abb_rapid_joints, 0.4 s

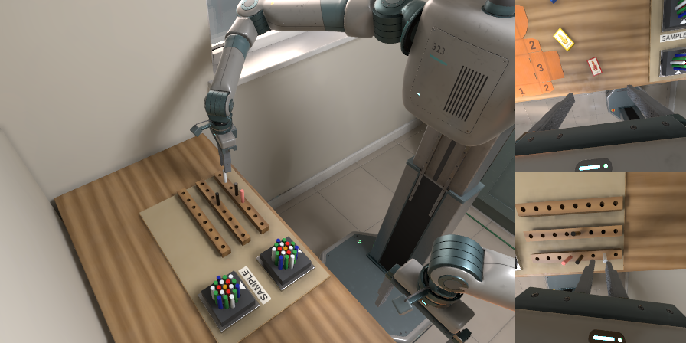R joints 68 65 -93 103 75 -69 52, 521 -435 132, -1 1 -100, -21 -98 0, 26. L joints 76 55 -83 117 -99 90 -119, 529 293 272, 0 0 -100, 0 -100 0, 128. Torso joints 945. Base. Camera 944 355 1049, -39 -56 -73, -82 58 -1
T_ROB_R: MoveAbsJ [67.7,65.3,-93.3,102.9,75.4,-69.4,52.5], vmax, fine, tool0;
T_ROB_R: g_MoveTo 25.7;
T_ROB_L: MoveAbsJ [76.1,55.3,-82.8,116.8,-99.0,89.6,-118.9], vmax, fine, tool0;
T_ROB_L: g_MoveTo 128.0;
Set_torso [944.6];
Set_base [0.0,0.0,0.0];

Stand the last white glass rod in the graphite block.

T_ROB_R: MoveAbsJ [64.9,64.8,-93.7,99.1,74.5,-66.1,49.9], vmax, fine, tool0;
Set_base [-0.1,0.0,0.0];
